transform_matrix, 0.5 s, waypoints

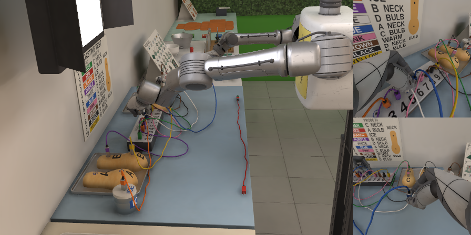R 507 -542 152, 15 55 -82, 96 -26 0, 1, tips 17 39 134, 18 63 135, 7 49 67, -11 47 60. L 722 -247 90, -21 -52 -83, -94 35 2, 2, tips 16 -37 135, 17 -62 136, 7 -48 67, -11 -47 60. Base. Camera 355 1358 801, 13 -90 -41, -99 -12 -5
right matrix: 0.215 0.965 0.150 0.507 0.790 -0.262 0.554 -0.542 0.574 0.000 -0.819 0.152; gripper: 0.001; thumb: 0.017 0.039 0.134; index: 0.018 0.063 0.135; middle: 0.007 0.049 0.067; ring: -0.011 0.047 0.060
left matrix: -0.279 -0.937 -0.209 0.722 -0.778 0.349 -0.523 -0.247 0.563 0.017 -0.826 0.090; gripper: 0.002; thumb: 0.016 -0.037 0.135; index: 0.017 -0.062 0.136; middle: 0.007 -0.048 0.067; ring: -0.011 -0.047 0.060
base: 0.000 0.000 0.000

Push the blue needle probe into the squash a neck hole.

right matrix: 0.211 0.967 0.146 0.507 0.796 -0.257 0.549 -0.543 0.568 0.000 -0.823 0.152; gripper: 0.000; thumb: 0.020 0.060 0.126; index: 0.020 0.042 0.127
left matrix: -0.278 -0.937 -0.213 0.722 -0.779 0.350 -0.521 -0.247 0.562 0.021 -0.827 0.073; gripper: 0.000; thumb: 0.018 -0.058 0.128; index: 0.021 -0.041 0.128; middle: 0.007 -0.048 0.068
base: 0.000 0.001 0.000
